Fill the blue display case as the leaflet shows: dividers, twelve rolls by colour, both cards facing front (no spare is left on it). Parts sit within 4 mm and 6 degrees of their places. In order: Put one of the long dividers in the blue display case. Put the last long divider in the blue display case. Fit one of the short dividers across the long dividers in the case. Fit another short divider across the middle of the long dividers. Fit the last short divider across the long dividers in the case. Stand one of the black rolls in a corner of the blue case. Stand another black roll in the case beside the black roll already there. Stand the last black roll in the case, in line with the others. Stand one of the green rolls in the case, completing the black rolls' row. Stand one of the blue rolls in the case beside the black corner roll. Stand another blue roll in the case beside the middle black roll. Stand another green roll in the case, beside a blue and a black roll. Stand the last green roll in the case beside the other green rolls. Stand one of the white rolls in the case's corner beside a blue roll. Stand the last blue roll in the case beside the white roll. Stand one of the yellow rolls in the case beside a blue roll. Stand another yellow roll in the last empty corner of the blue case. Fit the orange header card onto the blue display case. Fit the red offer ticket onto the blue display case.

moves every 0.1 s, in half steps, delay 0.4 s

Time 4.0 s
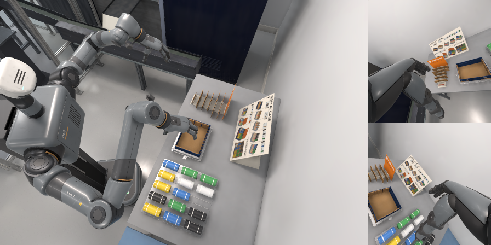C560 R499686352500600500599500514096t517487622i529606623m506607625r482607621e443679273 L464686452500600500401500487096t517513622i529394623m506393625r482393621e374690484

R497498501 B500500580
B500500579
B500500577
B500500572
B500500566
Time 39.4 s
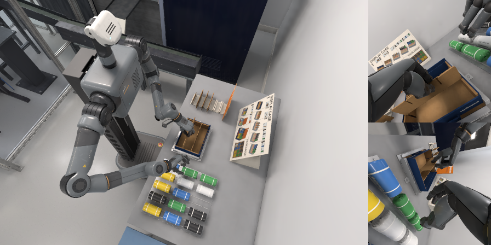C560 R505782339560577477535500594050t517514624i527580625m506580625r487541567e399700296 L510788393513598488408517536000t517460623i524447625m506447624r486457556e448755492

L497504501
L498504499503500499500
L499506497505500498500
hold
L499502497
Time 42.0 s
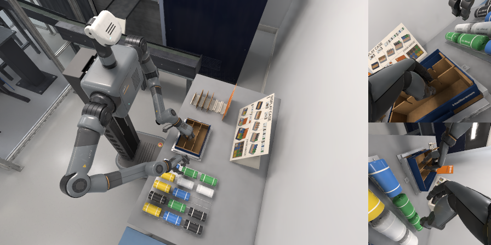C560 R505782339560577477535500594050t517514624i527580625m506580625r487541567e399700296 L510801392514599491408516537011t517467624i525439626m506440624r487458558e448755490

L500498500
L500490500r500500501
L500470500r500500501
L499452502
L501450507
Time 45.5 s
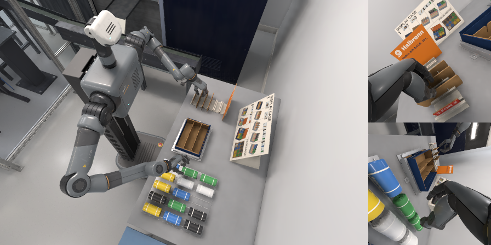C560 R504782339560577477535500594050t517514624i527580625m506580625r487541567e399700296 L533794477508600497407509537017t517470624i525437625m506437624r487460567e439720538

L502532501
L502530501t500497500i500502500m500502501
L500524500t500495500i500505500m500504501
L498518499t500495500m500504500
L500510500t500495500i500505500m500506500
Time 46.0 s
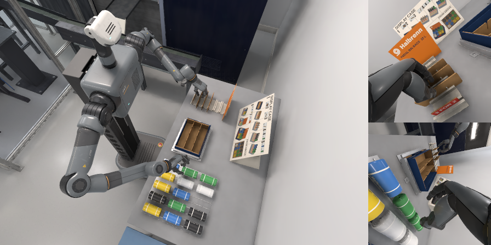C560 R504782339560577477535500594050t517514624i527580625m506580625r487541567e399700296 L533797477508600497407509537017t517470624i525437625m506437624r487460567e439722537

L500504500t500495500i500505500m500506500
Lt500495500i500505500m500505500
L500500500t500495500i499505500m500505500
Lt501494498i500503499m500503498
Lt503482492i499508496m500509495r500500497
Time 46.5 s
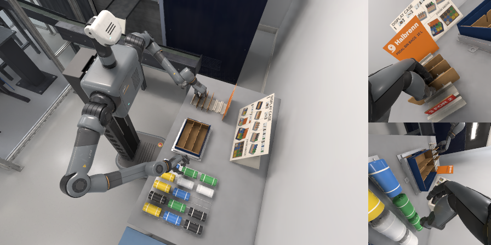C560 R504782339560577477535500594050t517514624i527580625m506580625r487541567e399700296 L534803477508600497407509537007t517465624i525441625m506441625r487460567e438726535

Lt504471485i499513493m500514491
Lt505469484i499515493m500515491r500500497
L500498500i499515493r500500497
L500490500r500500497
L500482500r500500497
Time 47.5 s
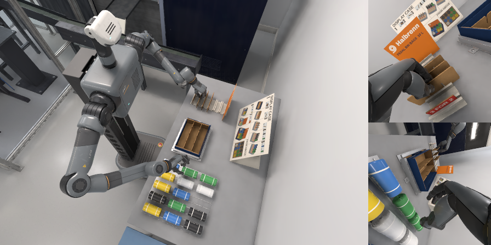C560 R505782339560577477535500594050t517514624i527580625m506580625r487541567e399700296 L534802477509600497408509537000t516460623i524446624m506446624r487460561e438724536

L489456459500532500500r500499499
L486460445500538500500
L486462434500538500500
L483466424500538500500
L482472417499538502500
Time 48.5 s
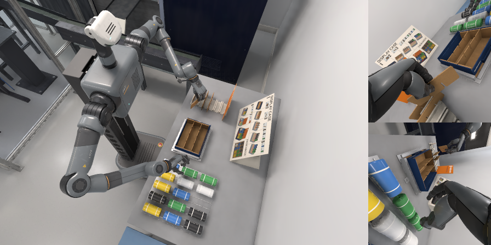C560 R504782339560577477535500594050t517514624i527580625m506580625r487541567e399700296 L528779455506600494433509573000t516459623i524446624m506447624r487458557e457703542

L480492395498538499500
L481496397500538500500
L482498400499538502500
L483500404497536501500
L484504412498536499500
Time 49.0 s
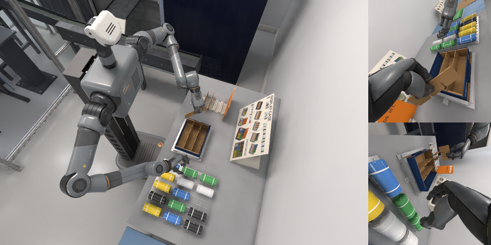C560 R505782339560577477535500594050t517514624i527580625m506580625r487541567e399700296 L522775427503600492463509593000t516459623i524446624m506447624r487458557e474710532

L485508420500538500500
L487510430500538500500
L490512440498536499500
L492514451498536499500
L492518467499532502500
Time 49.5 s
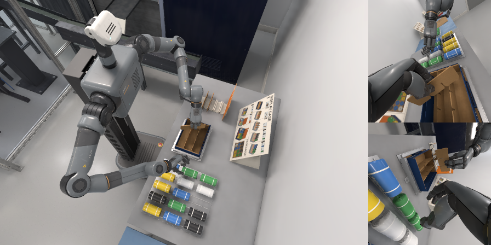C560 R505782339560577477535500594050t517514624i527580625m506580625r487541567e399700296 L517775400500600491498509600000t516459623i524446624m506447624r487458557e491718513

L496520479499524502500
L499520491498512499500
L500520500
L499514502
L500508500
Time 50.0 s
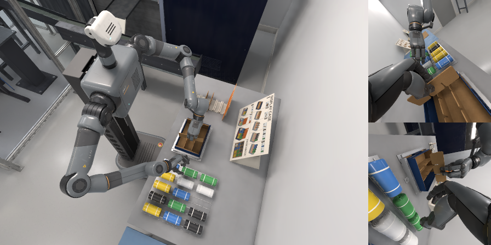C560 R505782339560577477535500594050t517514624i527580625m506580625r487541567e399700296 L514779385497600491532509594000t516459623i524446624m506447624r487458557e500719495

L500504500
hold
hold
L500512506497502503500
L498524510491504505500
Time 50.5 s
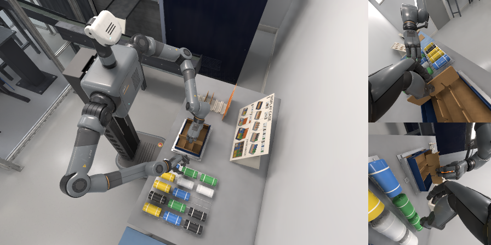C560 R504782339560577477535500594050t517514624i527580625m506580625r487541567e399700296 L514783383497600491537510592000t516459623i524446624m506447624r487458557e500720492

L500524506
L501518503
L500520500
L500526500
L498536499
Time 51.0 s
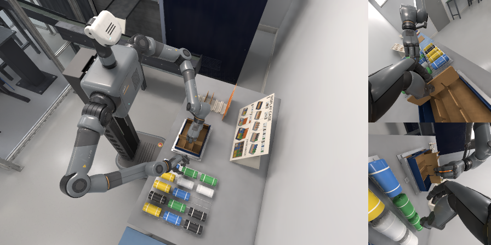C560 R504782339560577477535500594050t517514624i527580625m506580625r487541567e399700296 L514786384495599488538513591000t516459623i524446624m506447624r487458557e499722493

L499544502
L499546502
L500540500t503478490i499512495m500512494r500499500
L500530500t501492497i500504498m500504498r500499500e497506490
L500520500t500501500i500499500m500499500r500501500
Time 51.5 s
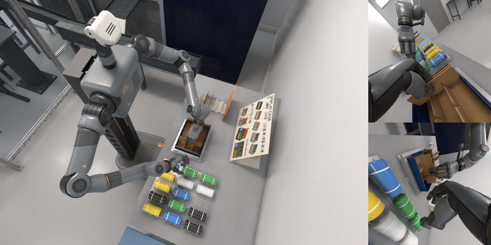C560 R504782339560577477535500594050t517514624i527580625m506580625r487541567e399700296 L514793384494599487539514591000t516459623i524446624m506447624r487458557e497725491

L500508500t500501500i500499500m500499500r500501500
Lt500501500i500498500m500498500
Lt500502500i500498500m500498500
Lt500506500i501494500m500493500r500500502
Lt500507500i501494500m500493500r500501505
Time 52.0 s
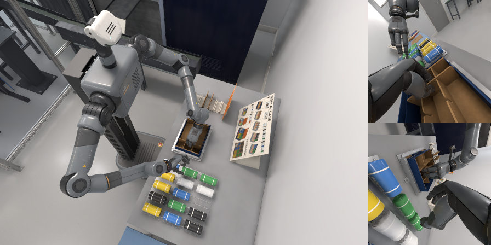C560 R505782339560577477535500594050t517514624i527580625m506580625r487541567e399700296 L514803384494599487539514591000t516461623i524445624m506446624r486457557e496728488

Lr500501505
Lr500501506
L500502500r500501505
hold
L500498500r500500502
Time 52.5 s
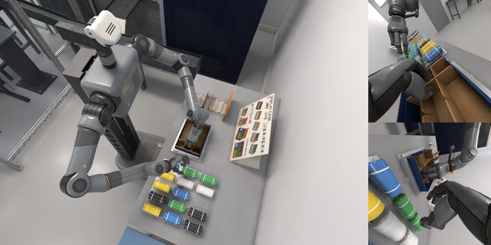C560 R505782339560577477535500594050t517514624i527580625m506580625r487541567e399700296 L514803385494599487539514591011t516466623i525439624m506439624r487459559e496728489

L500490500
L500470500r500500501
L500452500
L501450507499494502500
L504458517499486502500
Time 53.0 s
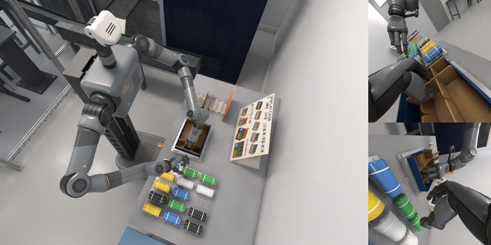C560 R505782339560577477535500594050t517514624i527580625m506580625r487541567e399700296 L514803385494599487539514591016t516469623i525437624m506437624r487460566e496728488

L506466528500476500500
L510468539502468501500
L513470553502464501500
L516472562502462501500
L518476572502462501500
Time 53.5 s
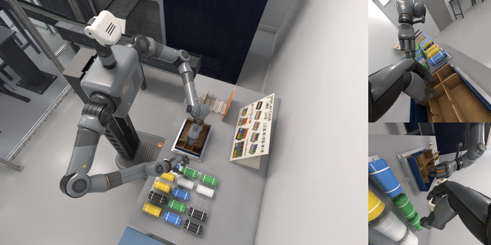C560 R505782339560577477535500594050t517514624i527580625m506580625r487541567e399700296 L514793386495599487534514593016t516469623i525437624m506437624r487460567e497725494

L521480582502462501500
L525484588502462501500
L525486592502462501500
L525488597503464499500
L527492597503464499500
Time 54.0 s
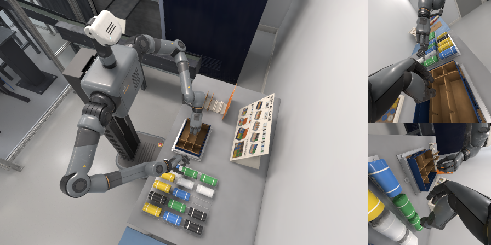C560 R505782339560577477535500594050t517514624i527580625m506580625r487541567e399700296 L519784401499599487501513599016t516469623i525437624m506437624r487460567e489720513

L529496598502462501500
L531498599502462501500
L530502596502462501500
L529506594502462501500
L528510589503462499500
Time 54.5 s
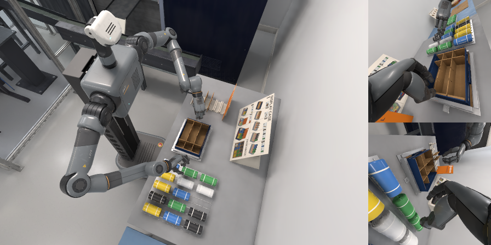C560 R505782339560577477535500594050t517514624i527580625m506580625r487541567e399700296 L526781427503599489466512593016t516469623i525437624m506437624r487460567e475713531

L529512583503464499500
L527516576502464501500
L527520567502462501500
L524524557503462499500
L521528545503462499500
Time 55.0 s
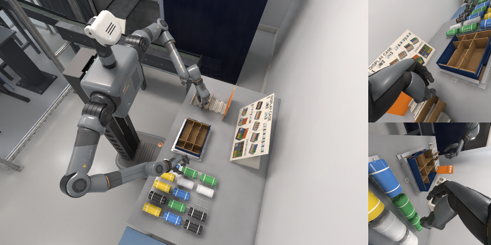C560 R505782339560577477535500594050t517514624i527580625m506580625r487541567e399700296 L534781453506599491434510575016t516469623i525437624m506437624r487460567e461706540

L518532531502468501500
L516534519502476501500
L510530508503486499500
L504522502
L498514499
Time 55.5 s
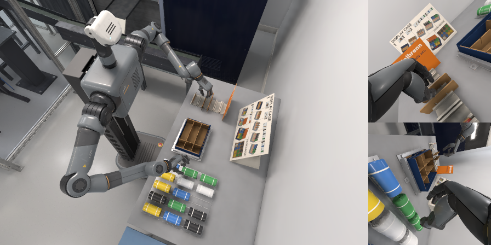C560 R505782339560577477535500594050t517514624i527580625m506580625r487541567e399700296 L541787470507600495412509547016t516469623i525437624m506437624r487460567e450714540

L498508499
L500504500
hold
hold
hold
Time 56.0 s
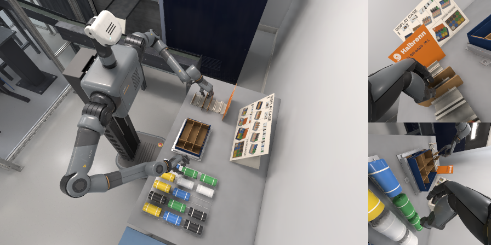C560 R505782339560577477535500594050t517514624i527580625m506580625r487541567e399700296 L543794473508600497407508537016t516469623i525437624m506437624r487460567e448723536

L501514498
L503526499
L503532499
L502530501t501499500i500501500m500503500
L499524502t501497500i500504500m500505500
L500516500
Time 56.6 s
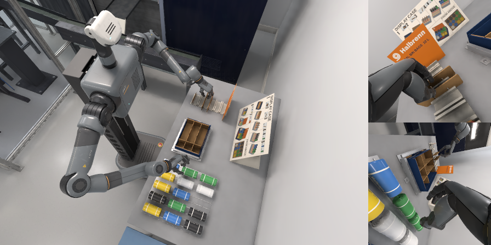C560 R505782339560577477535500594050t517514624i527580625m506580625r487541567e399700296 L543796473508600497407508537016t516469623i525437624m506437624r487460567e448724535

L500510500t500497501i500504500m500505500
L500504500t500498501i500504500m500505500
Lt500497500i500504500m500505500
Lt500495500i500504500m500505500
Lt500495500i500504500
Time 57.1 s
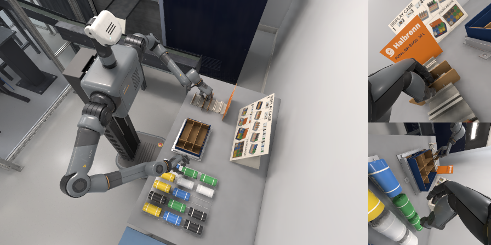C560 R505782339560577477535500594050t517514624i527580625m506580625r487541567e399700296 L543803473508600497408508537010t517467623i525440624m506441625r487460567e448728532

Lt499500500i500504500m500501500
Lt501489496i500504498m500506497r500500499
Lt503477490i499509495m500512493r500500497
Lt505467483i499513493m500516490
L500492500t505469485r500500497
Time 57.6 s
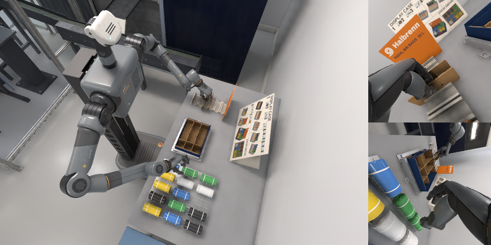C560 R505782339560577477535500594050t517514624i527580625m506580625r487541567e399700296 L543803473508600497408509537001t517463624i524445625m506447625r487460567e447728532

L500482500i499514494r500500497
L500468500m500516490r500500497
L501454498r500500497
L496450494499504502500
L492450488499510502500i499515493r500499497
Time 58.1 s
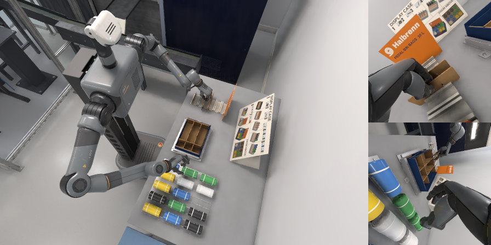C560 R505782339560577477535500594050t517514624i527580625m506580625r487541567e399700296 L543803473508600497408508537000t517461623i524447623m506448624r487460564e447728532

L489452478500522500500
L486456466500532500500e535434525
L484460455500538500500m500515491r500499498e543436517
L481464445499538502500e544444509
L478468437499538502500
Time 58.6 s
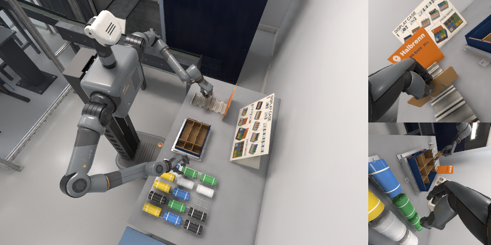C560 R505782339560577477535500594050t517514624i527580625m506580625r487541567e399700296 L543791472508600497409508540000t517461623i524447624m506448624r487460559e449720537

L476472432499538502500
L476476426497538501500
L477478419498538499500
L476482417500538500500
L473486413499538502500
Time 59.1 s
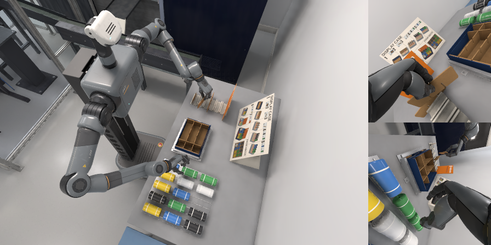C560 R505782339560577477535500594050t517514624i527580625m506580625r487541567e399700296 L538781459506600495427508568000t517461623i524447624m506448624r487458557e460706540

L473492413499538502500
L475494414500538500500
L476496417500538500500
L475500419499538502500
L476504421499538502500
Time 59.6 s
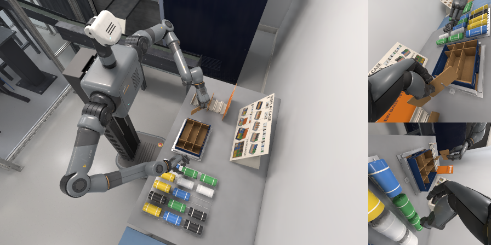C560 R505782339560577477535500594050t517514624i527580625m506580625r487541567e399700296 L531775437504600492456508590000t517461623i524447624m506448624r487458556e472706535

L478506426498538499500
L481508434498536499500
L483510441499536502500
L485514451499538502500
L488516461500536500500
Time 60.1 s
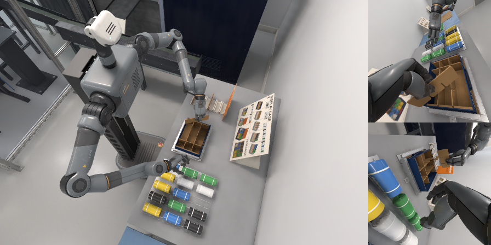C560 R505782339560577477535500594050t517514624i527580625m506580625r487541567e399700296 L524775414500600492492508599000t517461623i524447624m506448624r487458556e487712522

L492520473500530500500
L496520483500524500500
L499520493500514500500
L500520500
L500514500
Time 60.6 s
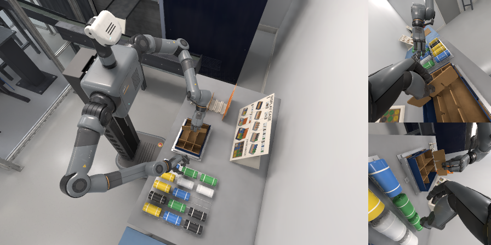C560 R505782339560577477535500594050t517514624i527580625m506580625r487541567e399700296 L519779399497600492527509596000t517461623i524447624m506448624r487458556e496716506

L500508500
hold
hold
hold
L498508504496508500500
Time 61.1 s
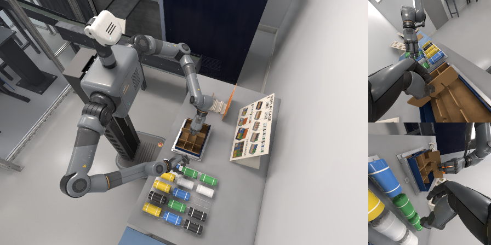C560 R505782339560577477535500594050t517514624i527580625m506580625r487541567e399700296 L519784396496600492538509592000t517461623i524447624m506448624r487458556e498719501

L498514506493514501500
L498516504495510502500
L500514500
L502520501
L500526500
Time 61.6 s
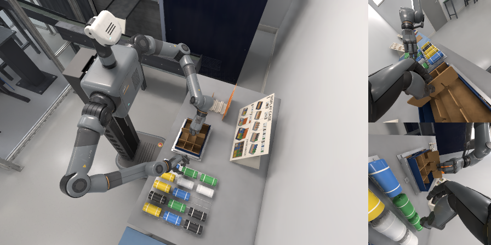C560 R504782339560577477535500594050t517514624i527580625m506580625r487541567e399700296 L518786397495599491541510590000t517461623i524447624m506448624r487458556e498719501

L500536500
L500544500
L499546502
L500540500t503477490i499512495m500512494r500499500
L500530500t501492497i500504498m500504498
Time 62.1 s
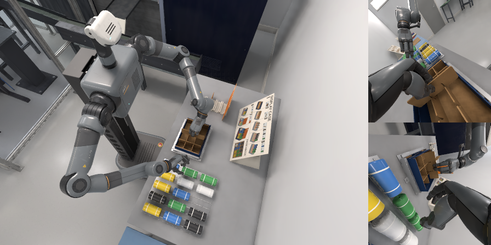C560 R504782339560577477535500594050t517514624i527580625m506580625r487541567e399700296 L518792397494599489544512589000t517461623i524447624m506448624r487458556e497722499

L500520500t500501500i500499500m500499500r500501500
Lt500501500i500499500r500501500
Lt500501500i500498500m500498500
L499502502t500502500i500498500m500498500
Lt500506500i501494500m500492500r500500502
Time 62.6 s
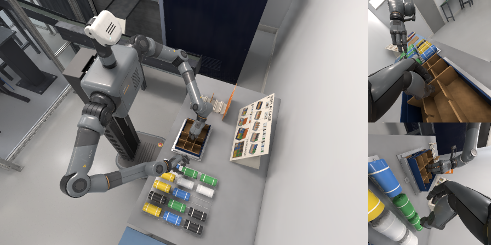C560 R505782339560577477535500594050t517514624i527580625m506580625r487541567e399700296 L518802397494599489544512589000t517462623i524446624m506448624r486457556e495727496

Lt500508500i501493500m500491500r500501505
Lt500505500m500493500r500501507
Lr500501506
L500502500r500500505
hold
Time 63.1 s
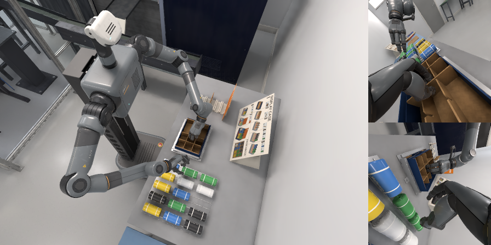C560 R505782339560577477535500594050t517514624i527580625m506580625r487541567e399700296 L518803397494599489544512589008t517466623i525441624m506442624r487459557e495727495

L500498500r500500502
L500490500e507490503
L500470500
L500452500
L502450505500494500500
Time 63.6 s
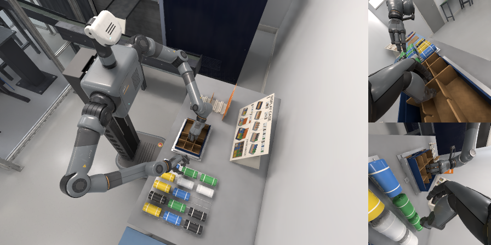C560 R505782339560577477535500594050t517514624i527580625m506580625r487541567e399700296 L518803397494599489544512589017t517470623i525437624m506437624r487459566e494727495

L504460510502486501500
L507468520502476501500
L510470528500468500500
L515472538500466500500
L518474546500464500500
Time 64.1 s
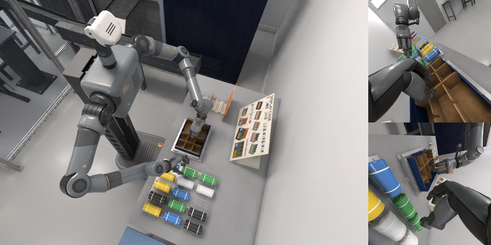C560 R505782339560577477535500594050t517514624i527580625m506580625r487541567e399700296 L519793398495599489541512591017t517470623i525437624m506437624r487460566e496723499

L520476551500464500500
L522480557500466500500
L526484563502466501500
L527486567502464501500
L530488570500464500500
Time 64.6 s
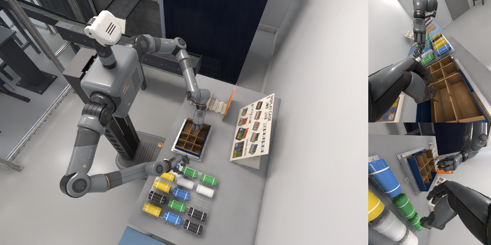C560 R505782339560577477535500594050t517514624i527580625m506580625r487541567e399700296 L523785407498599489511511599017t517470623i525437624m506437624r487460566e491718512

L531490573500464500500
L530492575502464501500
L532494576503466499500
L533498574501466498500
L533502572500464500500
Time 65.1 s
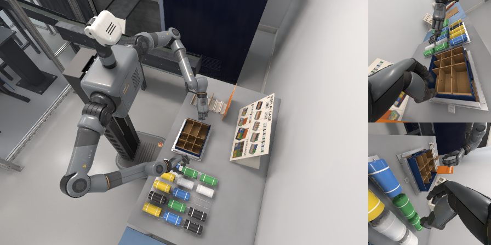C560 R505782339560577477535500594050t517514624i527580625m506580625r487541567e399700296 L530781425501599489477511597017t517470623i525437624m506437624r487460566e482712526

L533504572502464501500
L532506569503464499500
L530510564503464499500
L530514560500464500500
L528518554500464500500
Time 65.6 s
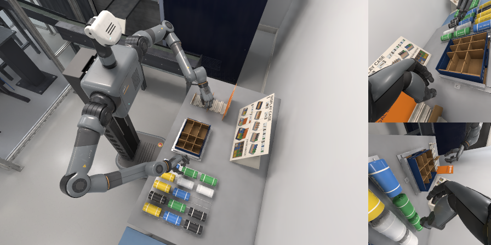C560 R505782339560577477535500594050t517514624i527580625m506580625r487541567e399700296 L539780446504600491446510584017t517470623i525437624m506437624r487460566e471706535

L525520549503464499500
L524522538503466499500
L522526531502466501500
L519530523500470500500
L514532514501476498500
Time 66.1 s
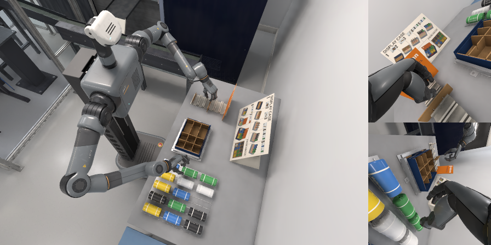C560 R505782339560577477535500594050t517514624i527580625m506580625r487541567e399700296 L548784463506600494421509561017t517470623i525437624m506437624r487460566e463710538

L508528507
L502522501
L501514498
L500508500
L500504500
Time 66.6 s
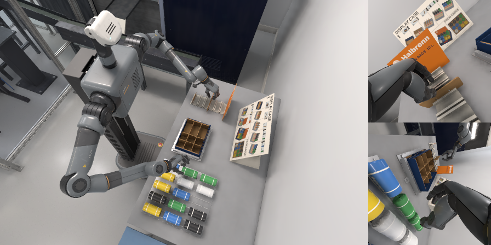C560 R505782339560577477535500594050t517514624i527580625m506580625r487541567e399700296 L553792469508600496408508537017t517470623i525437624m506437624r487460566e457722534

hold
hold
hold
L500514500
L500528500
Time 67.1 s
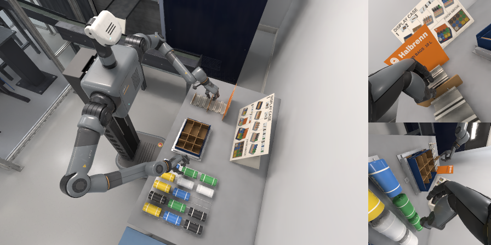C560 R505782339560577477535500594050t517514624i527580625m506580625r487541567e399700296 L553794469508600497408509537017t517470623i525437624m506437624r487460566e457725532

L501534498
L501532498t500498500i500501500m500502500
L500524500t500496500i500503500m500505500
L499516502
L500510500t500497500i500503500m500505500
Lt500497500i500503500m500505500
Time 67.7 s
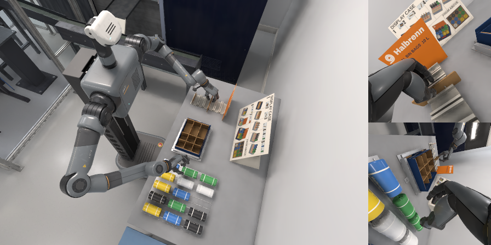C560 R505782339560577477535500594050t517514624i527580625m506580625r487541567e399700296 L553800469508600497408509538017t517470623i525437624m506437624r487460566e457728530

Lt500497500i500503500m500505500
L500500500t500497500i500504500m500505500
Lt500497500i500504500m500504500
Lt500501500i500504500m500500499
Li500504500m500500499
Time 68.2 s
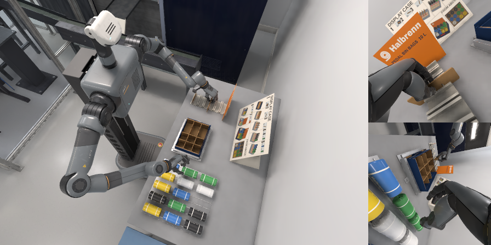C560 R505782339560577477535500594050t517514624i527580625m506580625r487541567e399700296 L553804469508600497408509538006t517465623i525441624m506444625r487460566e456730528

Lt500499500i500501500m500502499
Lt501487496i500504498m500507497r500500499
L500492500t503475490i499509495m500513494r500500497
L500482500t504468484i499514493m500516491
L500468500t504470485r500500497
